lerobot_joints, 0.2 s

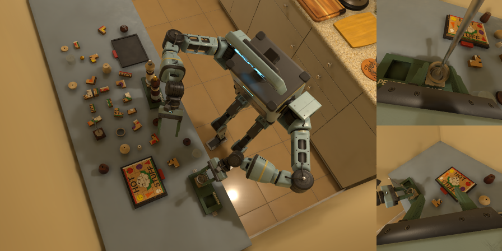R joints 134 34 -94 93 -90 47 18, 640 -59 267, 55 54 -64, 71 -70 2, 73. L joints 114 51 -99 117 -144 56 71, 594 183 76, 74 -20 -65, -26 -97 0, 51. Torso joints 407. Base. Camera 1020 359 1514, -35 -28 -90, -77 62 10
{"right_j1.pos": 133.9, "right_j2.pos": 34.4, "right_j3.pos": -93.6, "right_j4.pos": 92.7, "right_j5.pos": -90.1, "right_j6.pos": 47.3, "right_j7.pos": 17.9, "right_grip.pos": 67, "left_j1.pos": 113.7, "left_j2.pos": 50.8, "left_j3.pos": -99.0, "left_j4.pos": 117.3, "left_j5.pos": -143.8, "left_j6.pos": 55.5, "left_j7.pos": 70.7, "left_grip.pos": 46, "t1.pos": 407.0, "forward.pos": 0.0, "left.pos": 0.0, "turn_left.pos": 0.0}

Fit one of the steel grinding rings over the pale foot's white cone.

{"right_j1.pos": 134.0, "right_j2.pos": 34.5, "right_j3.pos": -93.6, "right_j4.pos": 92.7, "right_j5.pos": -90.1, "right_j6.pos": 47.3, "right_j7.pos": 17.9, "right_grip.pos": 67, "left_j1.pos": 112.0, "left_j2.pos": 50.8, "left_j3.pos": -99.1, "left_j4.pos": 117.0, "left_j5.pos": -145.9, "left_j6.pos": 55.0, "left_j7.pos": 71.4, "left_grip.pos": 41, "t1.pos": 407.0, "forward.pos": 0.1, "left.pos": -0.2, "turn_left.pos": 0.0}
